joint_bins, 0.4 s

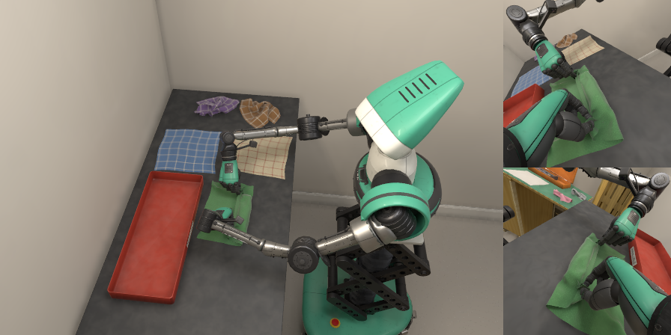R joints 63 17 -45 54 84 -90 -63, 545 -83 882, -21 0 -98, -1 100 0, 0, tips 16 41 122, 16 55 124, 7 44 63, -10 43 56, -22 42 51. L joints 59 15 -32 54 73 -97 -65, 546 103 882, -21 0 -98, 0 100 0, 0, tips 16 -42 123, 16 -56 124, 7 -45 63, -10 -43 56, -22 -42 51. Torso joints 276. Base. Camera 352 1015 2229, 9 -67 -74, -99 -12 0

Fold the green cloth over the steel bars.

127 127 128 126 127 130 126 0 128 128 128 128 128 128 128 128 128 128 128 128 128 128 128 126 128 128 128 127 130 127 0 128 128 128 128 128 128 128 128 128 128 128 128 128 128 128 128 128 128 128
